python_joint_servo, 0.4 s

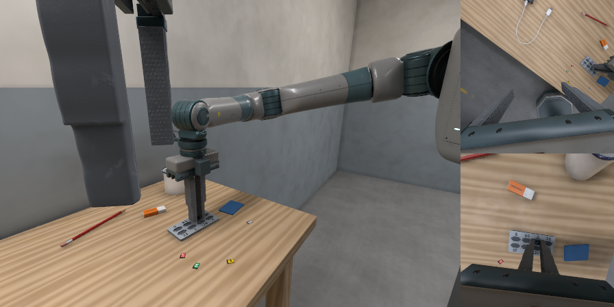R joints 77 28 -81 78 -102 90 -80, 704 -175 24, 0 0 -100, -77 -64 0, 15. L joints 105 24 -88 69 -80 102 -134, 718 167 291, 0 0 -100, 0 -100 0, 128. Torso joints 661. Camera 666 353 338, -10 -96 -27, -99 10 -1
right.servo_j([1.343, 0.485, -1.420, 1.367, -1.782, 1.565, -1.403])
right.gripper.move(0.015)
left.servo_j([1.825, 0.416, -1.541, 1.206, -1.402, 1.775, -2.330])
left.gripper.move(0.128)
torso.move(0.661)

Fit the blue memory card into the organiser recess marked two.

right.servo_j([1.340, 0.480, -1.424, 1.355, -1.785, 1.563, -1.405])
right.gripper.move(0.013)
